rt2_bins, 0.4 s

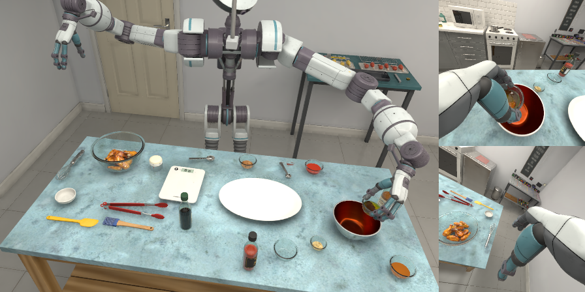R 192 -740 448, 1 0 -100, 94 -34 1, 119, tips 21 -14 152, 30 130 154, 6 130 155. L 792 518 144, -3 -61 -79, -100 4 1, 68, tips 21 -15 153, 30 -102 154, 6 -104 154. Base. Camera 1627 -103 1060, -79 3 -61, 2 100 3

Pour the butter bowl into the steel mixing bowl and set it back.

0 128 128 128 128 128 128 0 128 128 128 128 128 128 128 128 128 127 136 120 183 126 126 141 128 128 128 128 128 128 128 128 128 128 128 128
